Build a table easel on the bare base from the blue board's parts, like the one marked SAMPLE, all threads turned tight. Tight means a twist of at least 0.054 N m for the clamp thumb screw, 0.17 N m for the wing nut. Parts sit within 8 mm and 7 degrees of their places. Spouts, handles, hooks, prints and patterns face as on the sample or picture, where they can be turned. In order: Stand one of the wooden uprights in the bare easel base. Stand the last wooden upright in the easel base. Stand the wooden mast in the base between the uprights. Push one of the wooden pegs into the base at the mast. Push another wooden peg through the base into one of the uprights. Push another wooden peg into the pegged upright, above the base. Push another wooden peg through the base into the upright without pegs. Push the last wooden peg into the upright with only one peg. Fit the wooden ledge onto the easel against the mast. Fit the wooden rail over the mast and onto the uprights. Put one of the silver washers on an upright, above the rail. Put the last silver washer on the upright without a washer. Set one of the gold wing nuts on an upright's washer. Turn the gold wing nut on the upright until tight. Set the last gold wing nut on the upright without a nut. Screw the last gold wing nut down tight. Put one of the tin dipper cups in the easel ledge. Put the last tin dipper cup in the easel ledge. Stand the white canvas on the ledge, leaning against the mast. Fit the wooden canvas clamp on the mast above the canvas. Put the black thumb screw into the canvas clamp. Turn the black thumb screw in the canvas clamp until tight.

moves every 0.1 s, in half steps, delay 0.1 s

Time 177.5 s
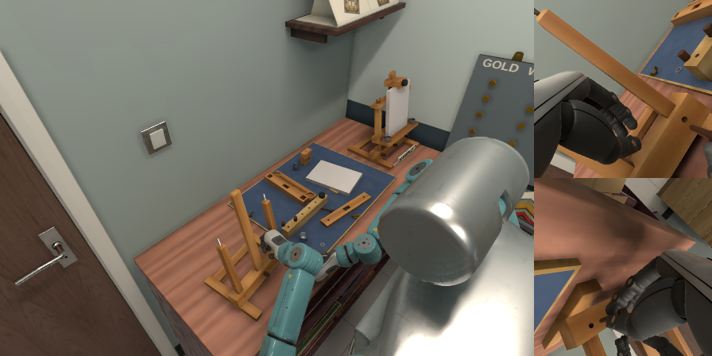C540 R509713403421517559455549425001t514537624i523546624m506559625e606659432 L486704403470593523549535420007t516464624i523442625m506442625e487688307

Rt500512496i499498499
Rt501512496
Rm500489495
R500498502t501513496i499497499
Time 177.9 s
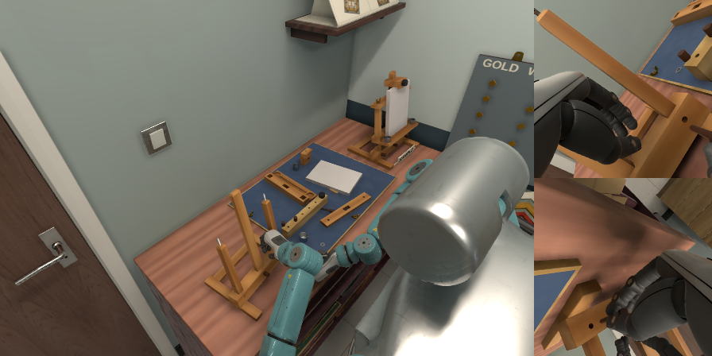C540 R509713403421517559455549425000t514537624i522546624m506559625e606659432 L486704403470593523549535420007t516464624i523442625m506442625e487688307

hold
R498500502
hold
hold
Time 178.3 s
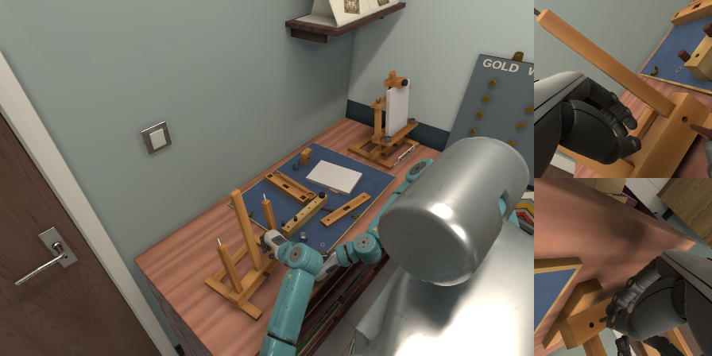C540 R509713403421517559455549425000t514537624i522546624m506559625e606658432 L486704403470593523549535420007t516464624i523442625m506442625e487688307

Rt501511496i500498499m500490495
Rt501510497i500499499 L498504502
L494512504
L490520507500498500500
L490526507
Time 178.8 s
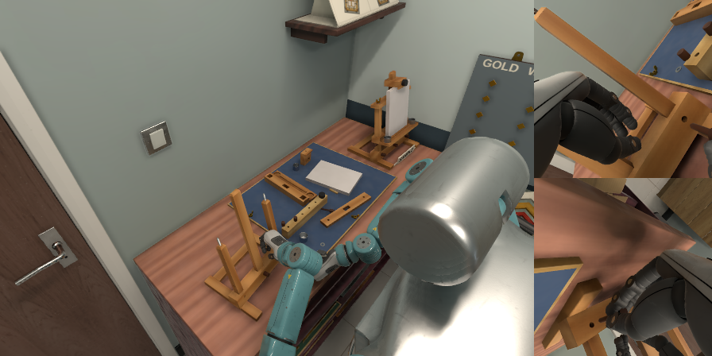C540 R509713403421517559455549425001t514537624i522546623m507559625e606658432 L485705404470593523549535420007t516464624i523442625m506442625e487688307

L492528506
L496528504
L498528500498500498500t500503501
L498526498t501507502
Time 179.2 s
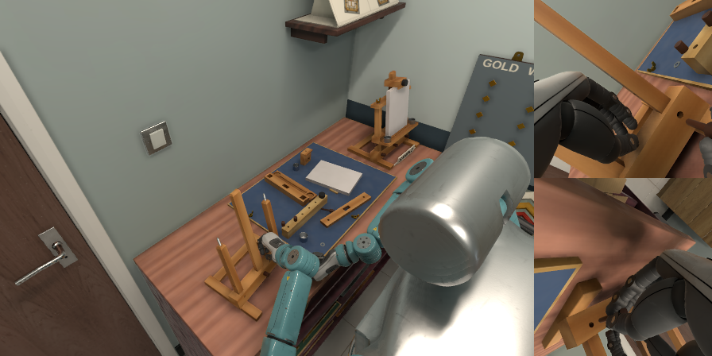C540 R509713403421517559455549425001t514537624i522546623m507559625e606658432 L484709405469592523550536421002t515459622i523442625m506442625e488689306

L498524498t501510503
L498522498t502514504
Lt502517505
R500500502 Lt502519506
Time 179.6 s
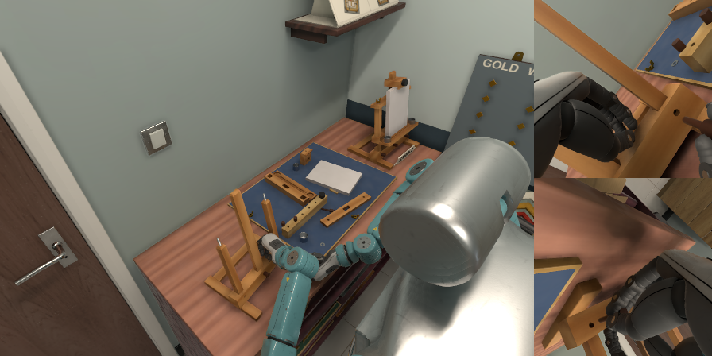C540 R509713403421517559455549425001t514537624i522546623m507559625e606658432 L484710405470592523550536421000t514455620i523442625m506442625e488689306

Lt502521506
R498500502500500502500 Lt503523506
R496502506502500502500 Lt503524506
R493504510504500504500 Lt503526506
R489506515504498508500 Lt503527506
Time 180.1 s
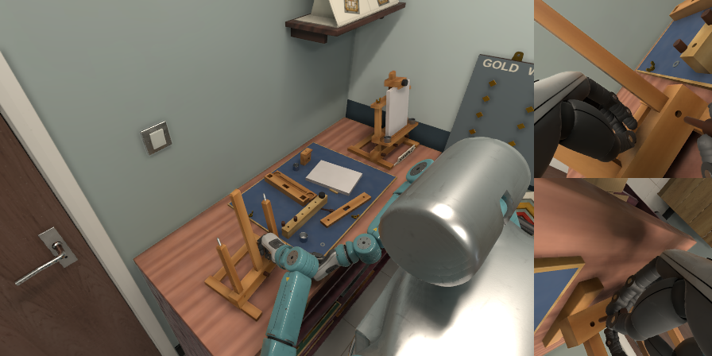C540 R508713404421516559454550426001t514537624i522546623m507559625e607659432 L483710406470592524550536421000t515456622i523442625m506442625e488689306

R489506515504498508500t502511497 Lt504529505
R491506511 Lt504530505
R488504509 Lt504531505
R488502509 Lt504532505
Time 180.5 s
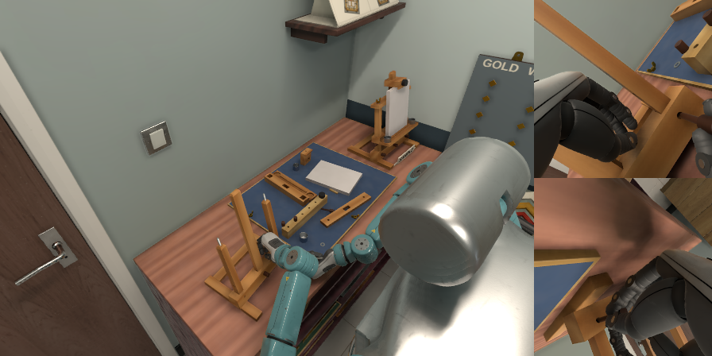C540 R506714406420511559453550427001t515537625i522546623m507559625e607660431 L483709406470592524550537421001t515458622i523442625m506442625e488689306

R487502511 Lt504533505
R483502513 Lt504534504
R479504515 Lt504535504
R479504517t502512496i499498500m498489495 Lt504536504
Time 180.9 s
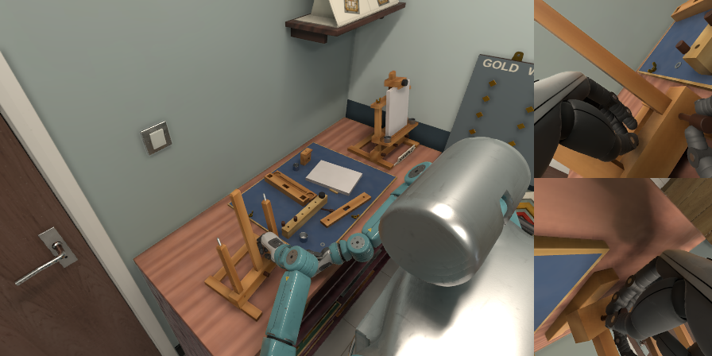C540 R503714408420511559453549427001t515537625i522546623m507559625e605661431 L483709406469592524550537421002t515459623i523442625m506442625e488689306

R479504517t502514495i499498499 Lt504536504
R479504517t502516494i499497498m499488494 Lt504537503
R481502515 Lt504537503
R487502511t499513495i500498499 Lt504538503
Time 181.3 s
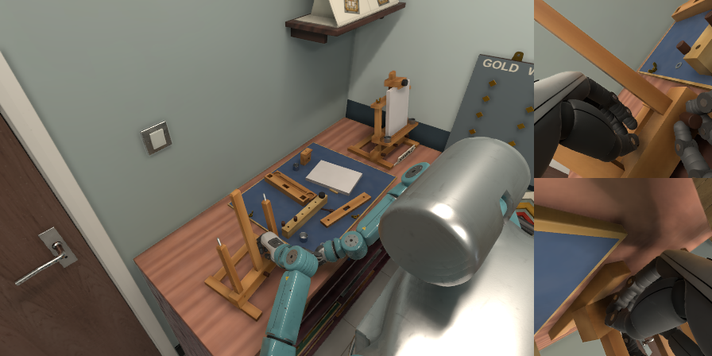C540 R500715411420511559453549427000t517538624i522545623m506558625e603661431 L483709406469592524550537421003t516461623i523442625m506442625e488689306

R490502507m499489495
hold
Lt504537503
Rm500488494
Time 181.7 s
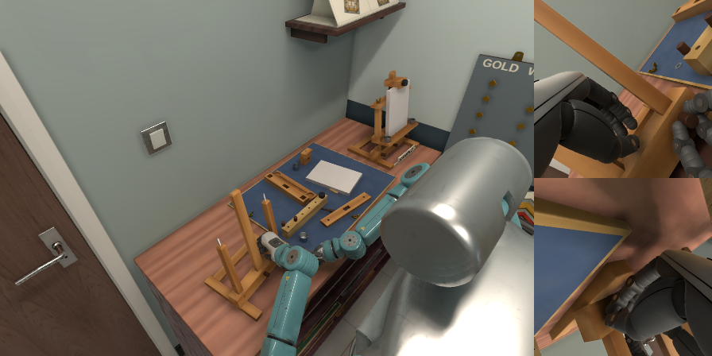C540 R499716411420511559453549427000t516538624i522545623m506558625e602661431 L483709406469592524549537421005t515462623i523442625m506442625e488689306

Lt504537502
R494500506t500507498i499499499m500494497
R496502504t499500500i500501500m499500500 Lt504537502
R498502502t500499500m499501500 Lt504536503
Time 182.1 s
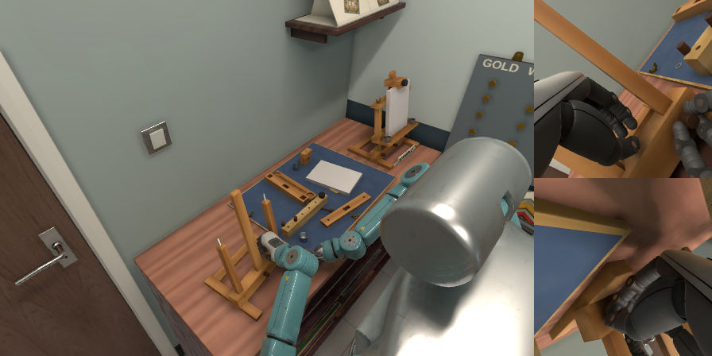C540 R499716411420511559453549427000t516538624i522545623m506559625e602661431 L483708406469592524550537421007t515464623i523442625m506442625e488689307

R500500502t500498500i501502500m500501500
R504498498t500498500i500502500m500502500 Lt505534503
R513498489t501497500i500503500m500502500e504494502 Lt505533503
R515500479498500498500t500495500i501514502m500506500 Lt505531503
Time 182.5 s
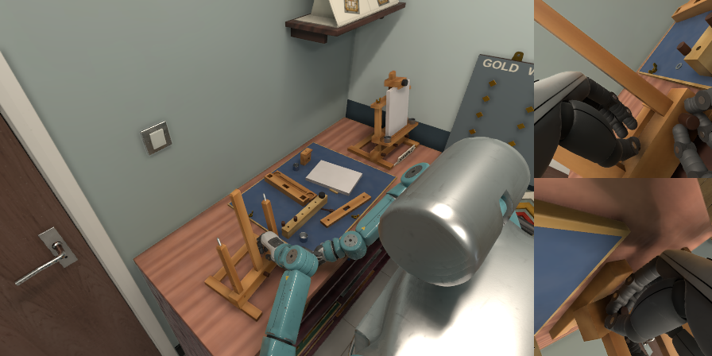C540 R500715411420511559453550427005t516535624i523547623m506562626e603661431 L483708406470592524550537421008t515465623i523442625m506442625e488689307

R506504474496500494500t500495500i502518502 Lt505530504
R495508476494500492500t499496500i502519502m501503500 Lt505529504
R487508489496500494500i500508501m501499500 Lt505529504
R482506501498500496500i499501501m501497500 Lt505528504
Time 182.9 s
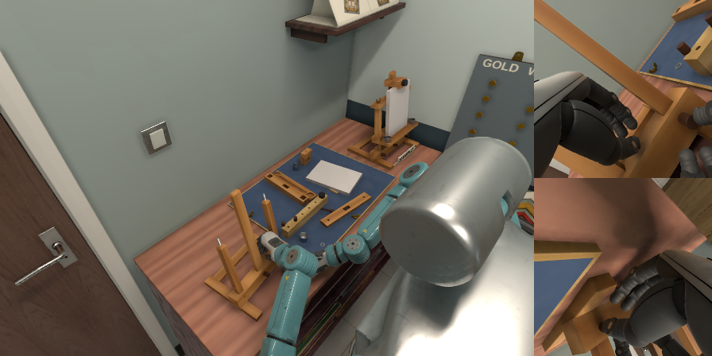C540 R501716406421516559455549425022t516529624i525566625m506567625e601660431 L483708406470592524550537421007t515464623i523442625m506442625e488689307

R481504509i499497500m500498500
R483502511
R483502513
R481502515t501504500
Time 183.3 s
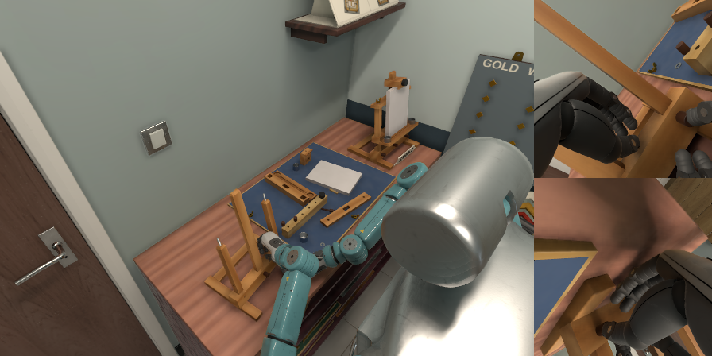C540 R500717405421517559455549425023t514527624i524564625m506564625e599660431 L483708406469592524549537421005t515462623i523442625m506442625e488689306

hold
Rt501505500
Rt502505500 Lt506531503
Rt502505500
Rt502506500
Rt502506499 Lt506532504
hold
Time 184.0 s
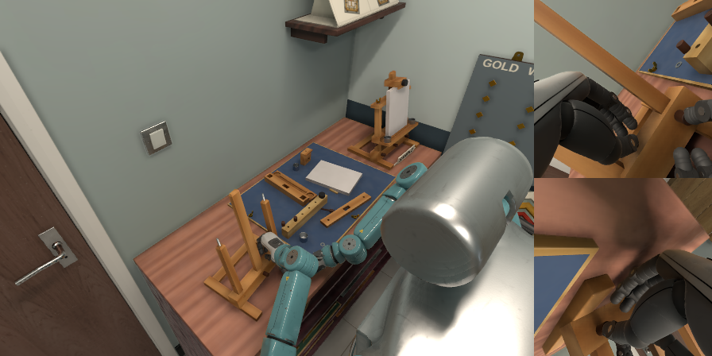C540 R499717406421517559455549426022t514527625i524564625m506564625e599661431 L483709406469592524550537421004t515461622i523442625m506442625e488689306

Rt503507499
Lt506531504
hold
Rt503507499
Lt505530504
Rt503508499
Lt505529505
Rt504508499
Rt504508498
R487504509 Lt505529504
R496502502t504509498 L504526496t505529504
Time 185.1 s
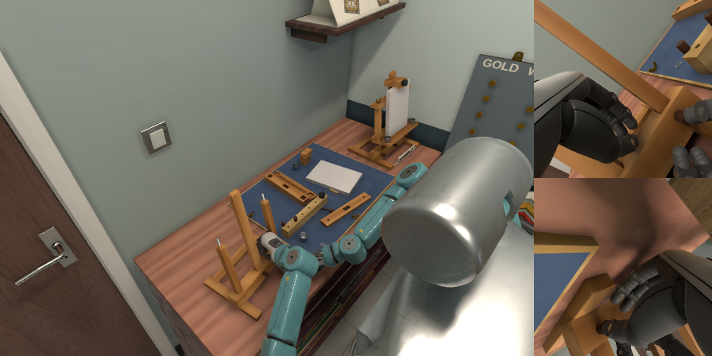C540 R499716406421516559454549426021t515528625i524564625m506564625e599660431 L483709406469592524550537421004t515461623i523442625m506442625e488689306

R508500494 L504524496
R521494485 L502516498
R531486476t501507499 L502512498e494498500
R521474487t498496501 L504508498
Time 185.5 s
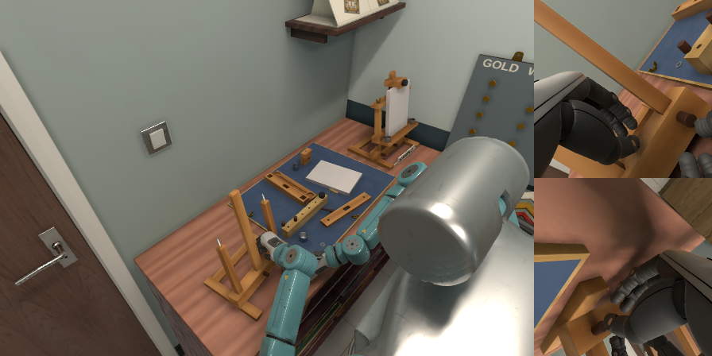C540 R502715404421517559455549425013t518536623i524564625m506564625e600660431 L483708406470592523550536421007t516464623i523442625m506442625e488689307

R508472496t497493501 L504508496
R500480500 Lt503521503
Lt502518502
Lt502515502
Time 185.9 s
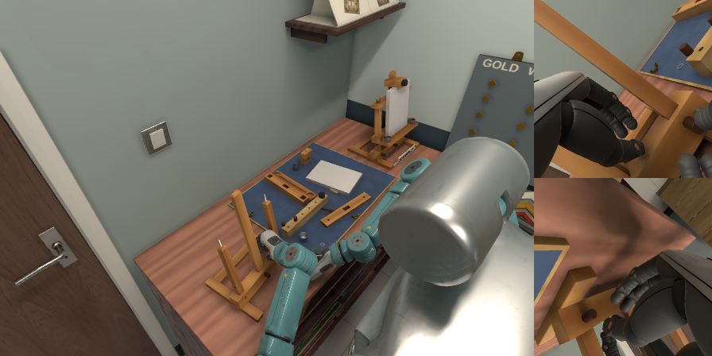C540 R504711402421517559455549425019t516530624i524564625m506564625e602658432 L483707406470593523550536421014t517471625i523442625m506442625e487688307

Lt501514502
Lt501512502
Lt501511502
Rt499499501i500502501m500499499 Lt501510501
Rt499490502i499512503m499492494 Lt501509501
Rt499476502i497527502m499481477 Lt501508501
Rt500465499i496534499m500480461 L500516498t501508501
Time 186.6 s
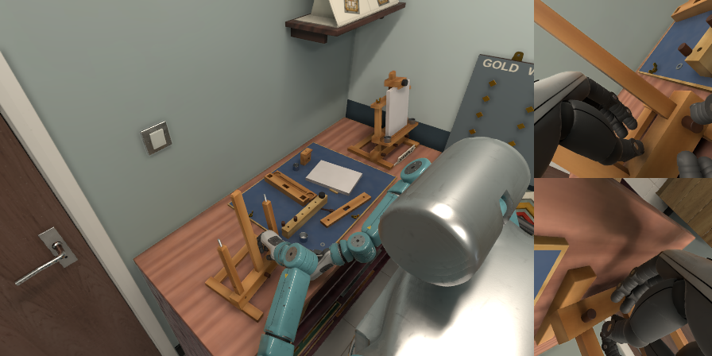C540 R504711402421517559455549425026t515525625i523571627m506560622e602658432 L483707406470593523550535421012t516469625i523442625m506442625e487688307

Rt500467497i493530496m501488458 Lt500507501
Rt501478497m501496474 Lt500506501
Lt500505501
Ri498502499m500500495 Lt501504501
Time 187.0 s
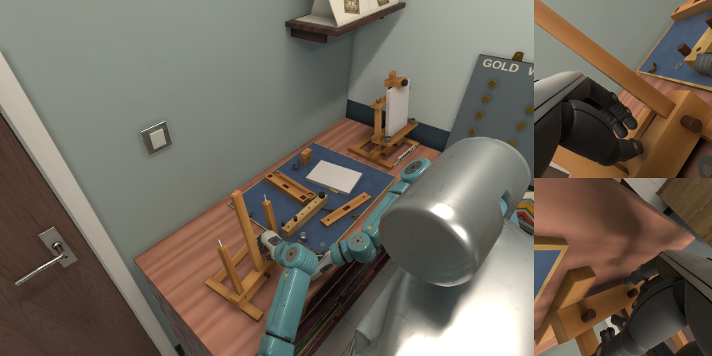C540 R504711402421517559455549425070t515489623i516605624m506543578e602658432 L483707406470593523550535421012t515469625i523442625m506442625e487688307

Rm500501496
R502498508500502498500t500506501i499495501m500501497 Lt501503501
R511492519500504494500t500511502i500490502 Lt501503501
R526482537501508488500t500516501i500485501 Lt501503501
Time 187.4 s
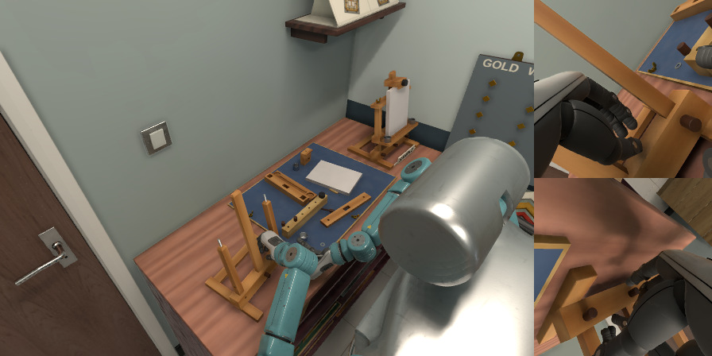C540 R505710403421518559455550426068t515491624i515603624m506543574e603657432 L483708406470593523550535421010t516467625i523442625m506442625e487688307

R542472558503512482500t500513500i500486500e529438520
R550462573503514478500t500510500i500488500e539420522 Lt500503501
R555458581503516476500t500510500i500488500
R559458583502516474500t500513500i500487500
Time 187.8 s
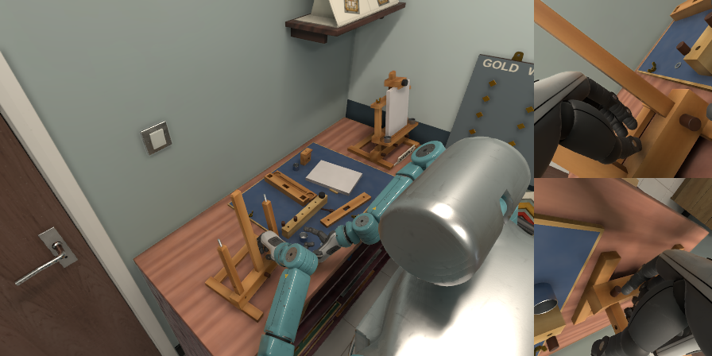C540 R514704416430527566456557430044t516506624i515586625m506543574e609646436 L483708406470593523550535421008t516465625i523442625m506442625e487688307

R559458583504516474500t500512500i500488500
R557458583504518474500t500510500i500488500
R557458585502518474500t500509500i500489500
R559456583498516474500t500509500i500495500
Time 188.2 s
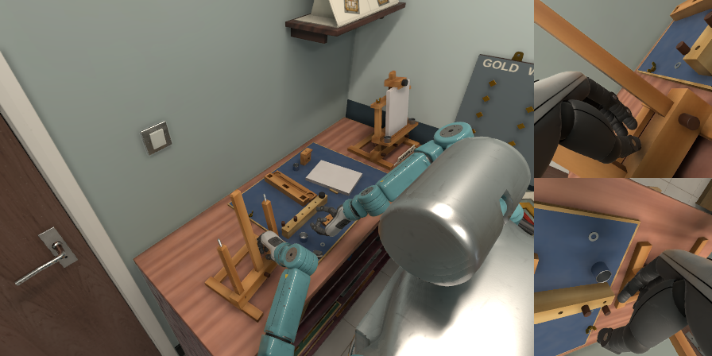C540 R527695434444537574460566437023t515519625i515571625m506543574e620631437 L483708406470593523550535421007t515464624i523442625m506442625e487688307

R561454579490514475500t500501500i500498500e559470478
R562452572481512477500t500503499i500495499
R564452568473510480500t500502500i500498500
R562452566469508480500t500504499i500497499
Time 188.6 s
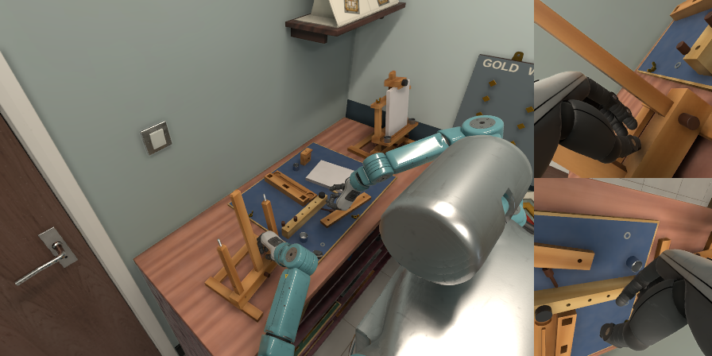C540 R541686449459552574465567434015t515525624i515566625m506543574e633623432 L483708406470593523550535421007t515464624i523442625m506442625e487687307

R562450564467508480500t500510498i501493498m500500498
R562450564467508480500t499500500i500501500m500501500 Lt500506501
R562450564467508480500t500505499i500496499m500500499
R562450566467508480500t500497501i499504501m500500501
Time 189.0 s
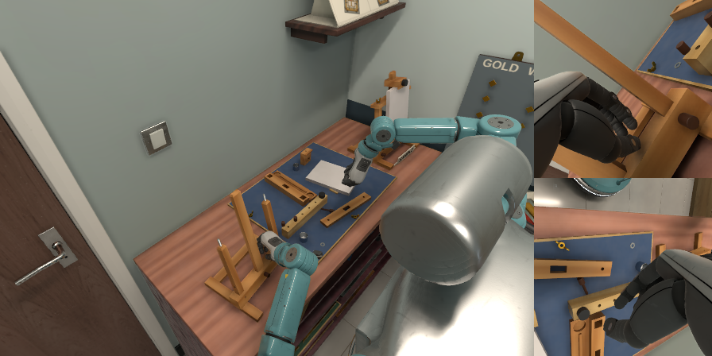C540 R555676462471574561470553421008t515530623i516563624m506544573e639622429 L483708406470593523550535421007t515464624i523442625m506442625e487687307

R562452566467508480500t500503500i500497500
R554464559467508484500t501509498i501492498m500500497e459474514 Lt500506502
R539486544471508488500t500498501i500502501m500500501 Lt500507502
R511520521478506495500
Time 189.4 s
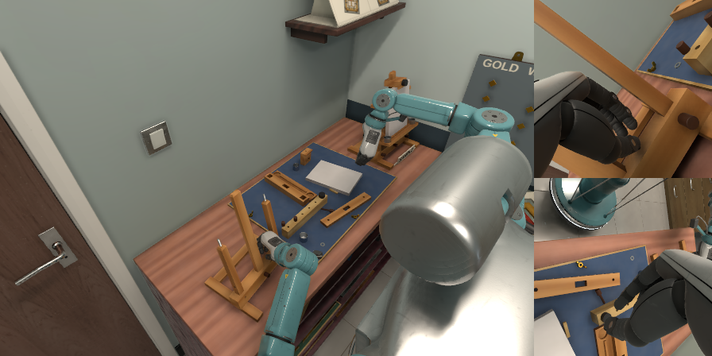C540 R568667474482589542471536411002t516534623i516558624m506543572e634618431 L483708406470593523550535421007t515464624i523442625m506442625e487687307

R484560495480506505500i499507502m500500502
R465586478485508513500m500500501
R458596470487508515500t500499500
R456596469485506517500
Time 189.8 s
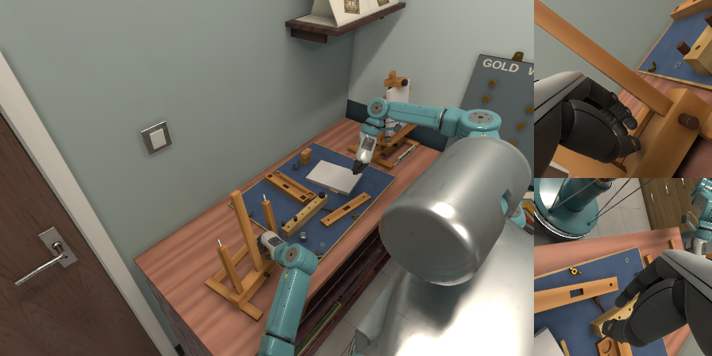C540 R564680472479593530465522409011t515528625i515565626m506543574e629620433 L483708406470593523550535421007t515464624i523442625m506442625e487688307

R456598467485506519500e481526509
R458596468487506519500 Lt500507501
R458592470487506517500
R465578476489504513500 Lt500508501
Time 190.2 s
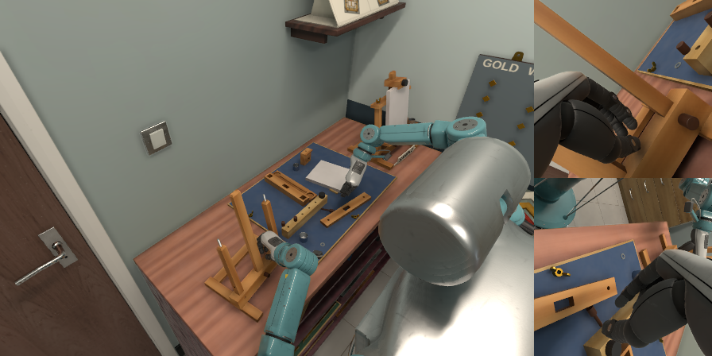C540 R554701465468592522459508409011t515528625i515565626m506543574e626626435 L483708406470593523550535421007t515464624i523442625m506442625e487688307

R475554481493504510500
R487530489496502506500 Lt500507502
hold
R498502500
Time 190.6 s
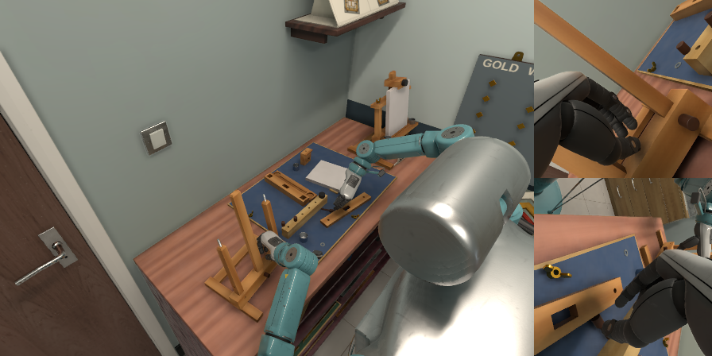C540 R549711461463591518457500410011t515528625i515565626m506543575e622632436 L483708406470593523550535421008t515465624i523442625m506442625e487688307

hold
hold
R496504502
R490508505
R483516509e480522503
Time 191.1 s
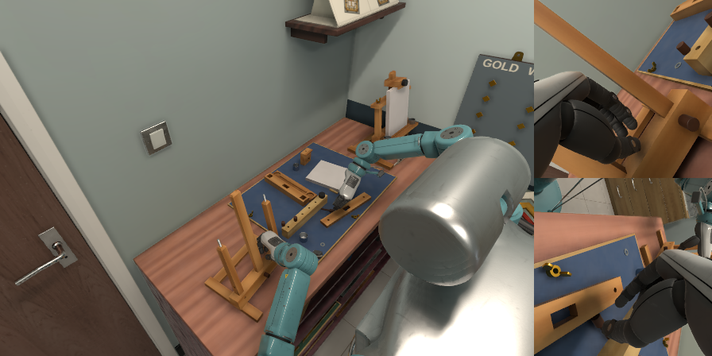C540 R549711462463591518457500410011t515528625i515565626m506543575e621633436 L483708406470593523550535421008t515465624i523442625m506442625e487688307

R477522511498500500500e472530504
R477524511e472528502
R480522507e476522501 Lt501506501
R486522507e480518499
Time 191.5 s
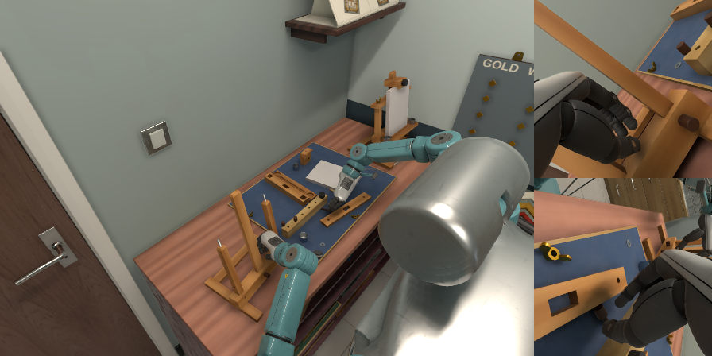C540 R544715464463591517457499410011t515528625i515565626m506543575e616638437 L483708406470593523550535421008t514465625i523442625m506442625e487688307

R490520505e486518499
R494516502e492516498
R502514500e500512498
R508506498e510506497
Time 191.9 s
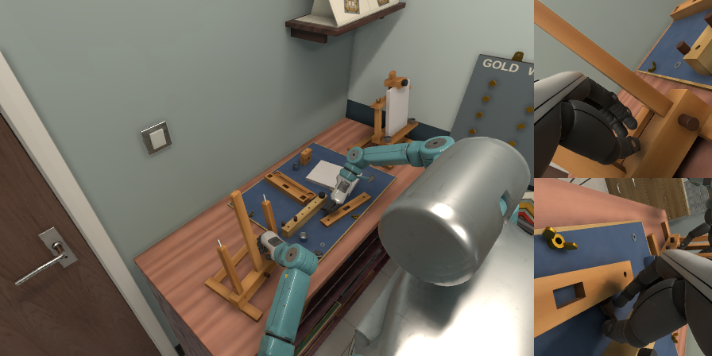C540 R543719464463591517457500410011t515528625i515565626m506543575e612641437 L483708406470593523550535421008t515465624i523442625m506442625e487688307

R512502495e516504497
R514502495
R512500495
hold
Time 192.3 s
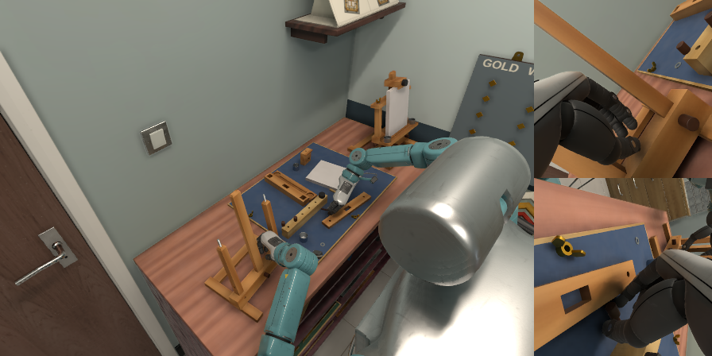C540 R545720463463591517457500410011t515528625i515565626m506543575e615642436 L483708406470593523550535421008t515465624i523442625m506442625e487688307

hold
Ri500501500
Lt502505501
hold
Ri499501500
Rt500503500i500498500 Lt502505502
R500502500t500506500i500495500
hold
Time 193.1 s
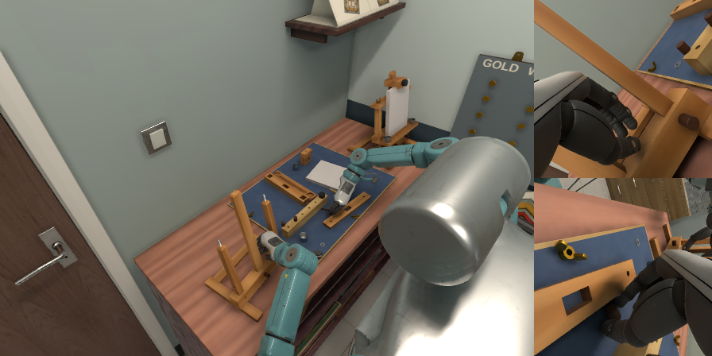C540 R546720463463591517457500410010t515529625i515565626m506543575e616642436 L483708406470593522550535421007t515464624i523442625m506442625e487688307

Rt500505500i501495500
Rt500505500i500494500
Rt500506500
Rt500502499i500497499 Lt501506501
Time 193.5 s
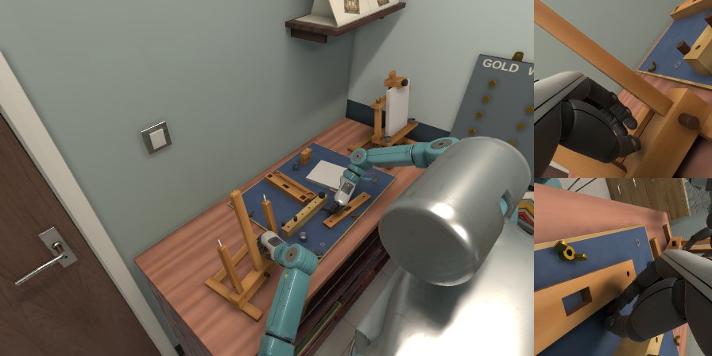C540 R546720463463591517457500410003t515534625i515560626m506543574e616642436 L483708406470593523550535421007t515464624i523442625m506442625e487688307

Rt501506497i501494497m500500498
Rt501510496i502490496m500500497 Lt501507501
Rt501508497i501493497
Rt501505499i501496499m500500497
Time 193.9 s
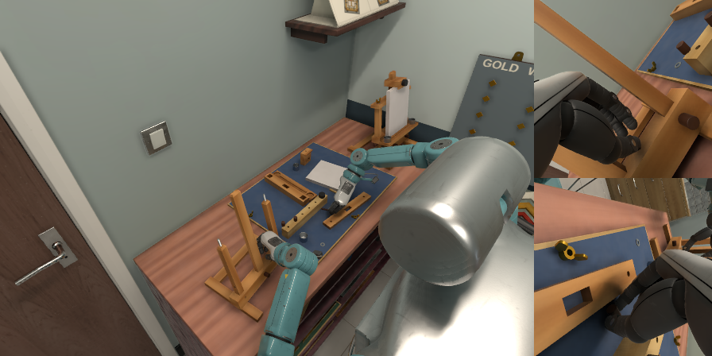C540 R546720463463591517457500410001t515535624i516559625m506544572e616642436 L483708406470593523550535421007t515464624i523442625m506442625e487688307

Rt500504499m500500497 Lt500507502
Rm500500497
Rm500500497
hold
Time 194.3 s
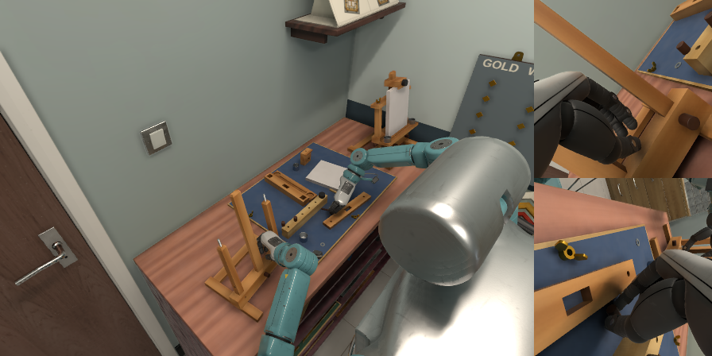C540 R546720463463591517457500410002t515535624i516559625m506544569e616642436 L483708406470593523550535421007t515464624i523442625m506442625e487688307

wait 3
R500502500
hold
hold
R500494500m500500499
R500482500t501506498i501495498
R498460500t501505499i500496499m500500498
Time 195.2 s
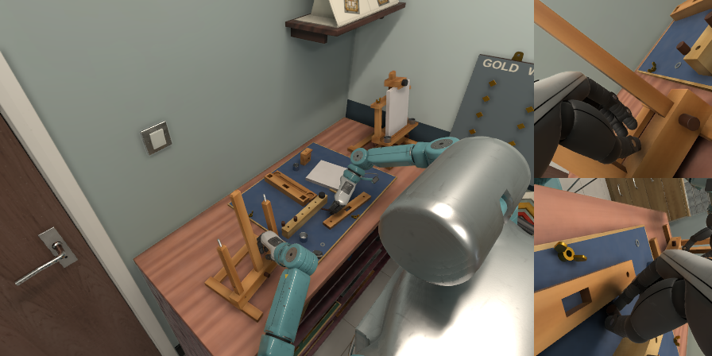C540 R546719463463591517457500410002t515535624i516559625m506544567e616642436 L483708406470593523550535421008t515465624i523442625m506442625e487688307

R498446500m500500499 Lt500506501
R498442498502498500500
R494448494506494502500
R483466487514486505500
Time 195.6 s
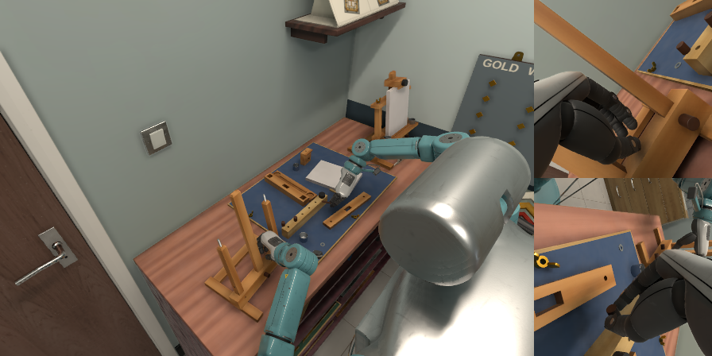C540 R546708463463591518458501409002t515535624i516559626m507544566e620638436 L483708406470593523550535421008t515465624i523442625m506442625e487688307

R475482479522478507500
R471492476527474508500
R469492476527472508500e498488502
R469494476527472508500
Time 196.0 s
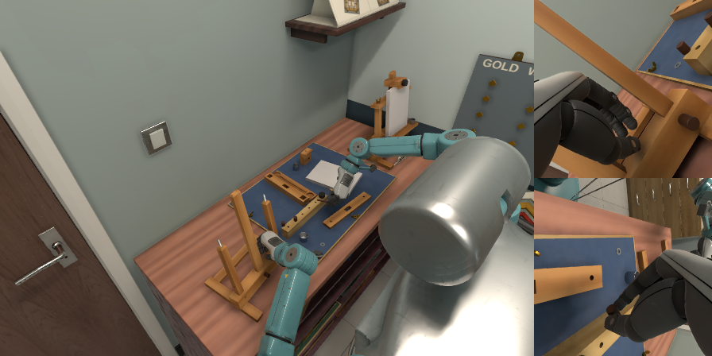C540 R540704459455585526472515405002t515535624i516559626m507544566e622635436 L483708406470593523550535421007t515464624i523442625m506442625e487688307

R471494476527474508500
R471494476527474508500
R469492476527474508500i501494498m500500501
R469494476527472508500t500504499i501495499
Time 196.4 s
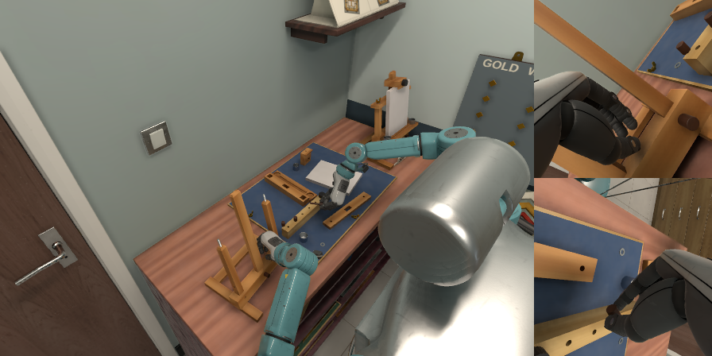C540 R533702454444577532490532406002t515535624i516559626m507544566e622633436 L483708406470593523550535421007t515464624i523442625m506442625e487688307

R469496476527472508500 Lt501506502
R469498478527474508500
R467498478529474508500
R467498476529474508500
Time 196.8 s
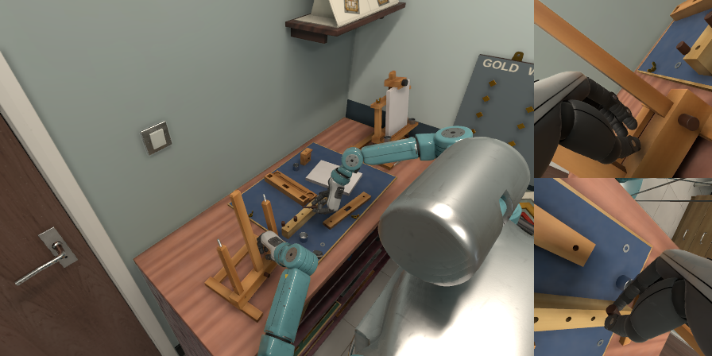C540 R526701449433566535505551414002t515535625i516559626m507544567e620633437 L483708406470593523550535421007t515464624i523442625m506442625e487688307

R467498476527474508500e486496503
R469502476527474508500e484496503 L500512498
R468504474527472508500e480498503 L502516498
R468506474527472508500e480502503 L502522496
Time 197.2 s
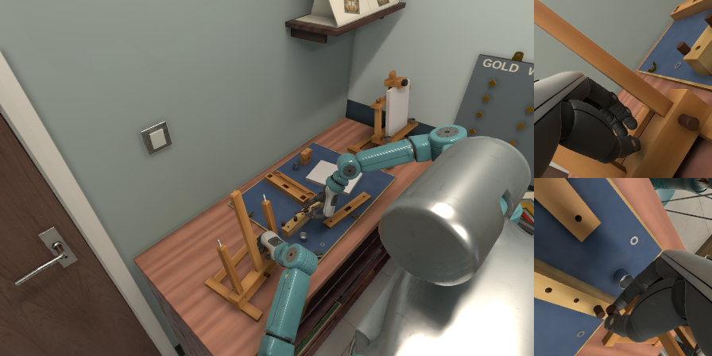C540 R519700443423554533517568429002t515535625i516559626m507544567e616633437 L483708406470593523550535421007t515464624i523442625m506442625e487688307

R468508474527474508500e480502503 L502528496
R470512474527474508500 L500530496
R468512472527474508500 L498530496t502511502
R468514474527474508500 L498528496
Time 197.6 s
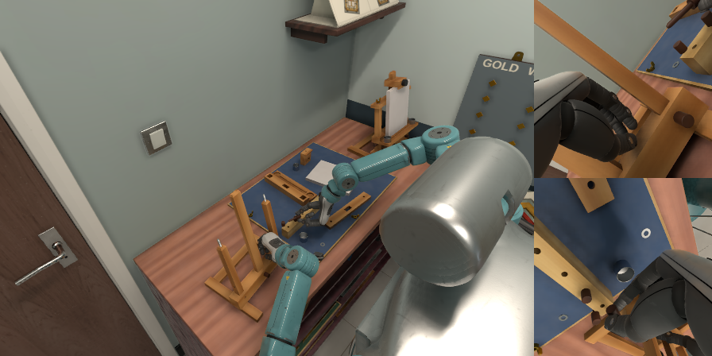C540 R512701437414543526525582448002t515535625i516559626m507544567e612633438 L484709406470593523550536421001t514458623i523442625m506442625e488688307

R470512472527474508500 Lt502516504
R470512474527474508500 Lt502519504
R472512476524476507500 Lt502520505
R479508483518482505500 Lt502522505
